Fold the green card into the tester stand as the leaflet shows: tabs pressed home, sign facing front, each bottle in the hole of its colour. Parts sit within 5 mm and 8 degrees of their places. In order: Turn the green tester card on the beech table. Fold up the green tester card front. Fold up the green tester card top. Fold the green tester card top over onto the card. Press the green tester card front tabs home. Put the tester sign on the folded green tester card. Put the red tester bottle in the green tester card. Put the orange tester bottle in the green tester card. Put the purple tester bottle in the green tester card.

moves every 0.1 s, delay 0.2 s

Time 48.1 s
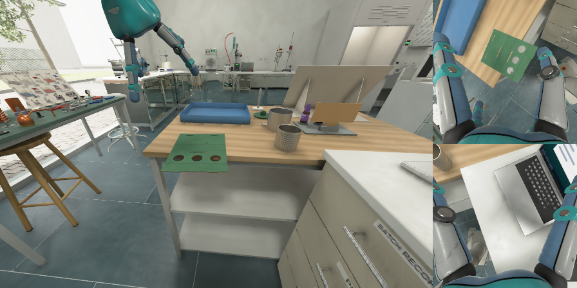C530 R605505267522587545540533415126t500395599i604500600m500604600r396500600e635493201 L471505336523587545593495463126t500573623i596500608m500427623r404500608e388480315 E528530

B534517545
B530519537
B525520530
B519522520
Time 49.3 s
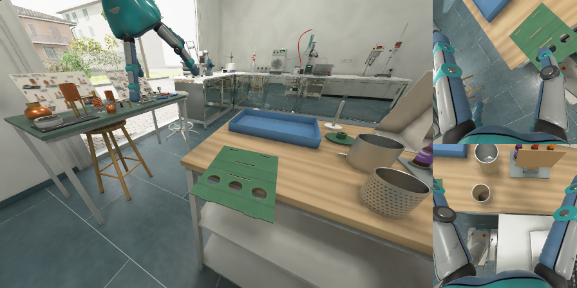C530 R605504267523586545541534415126t500395599i604500600m500604600r396500600e635493197 L471504336523586545593495463126t500573623i596500608m500427623r404500608e392480319 E528530

hold
hold
hold
hold
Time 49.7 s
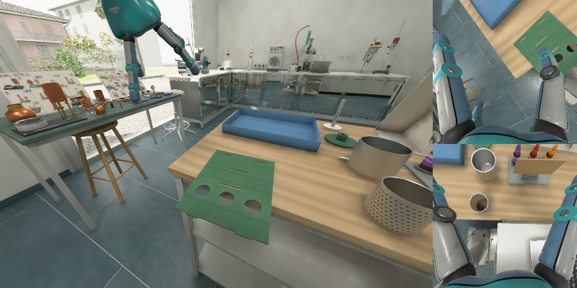C530 R604505267523587545541533415126t500395599i604500600m500604600r396500600e634493194 L471504336523587545593495463126t500573623i596500608m500427623r404500608e391480316 E528530

L501500502
L498498497
hold
hold
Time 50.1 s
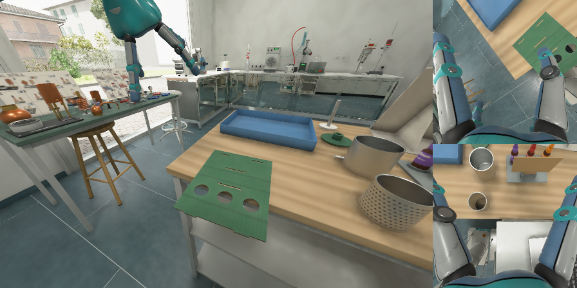C530 R605505267522587544540533415126t500395599i604500600m500604600r396500600e633493194 L471505336523587544593495463126t500573623i596500608m500427623r404500608e390480316 E528530

hold
B500500500
E489500
E467500
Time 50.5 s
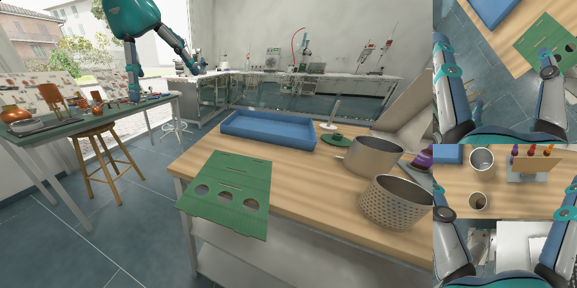C530 R605505267522587544540533415126t500395599i604500600m500604600r396500600e634493194 L471505336523587544593495463126t500573623i596500608m500427623r404500608e390480316 E528530

E446500
E441500
E457500
hold
